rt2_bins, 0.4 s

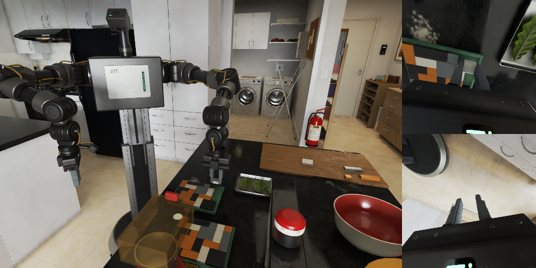R 521 -211 1012, 0 0 -100, 99 15 0, 30. L 586 340 965, 0 0 -100, 53 85 0, 25. Base. Camera 1362 77 1496, -90 23 -36, 25 97 0

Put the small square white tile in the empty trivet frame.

0 128 128 128 128 128 128 186 128 127 110 128 128 128 207 128 128 128
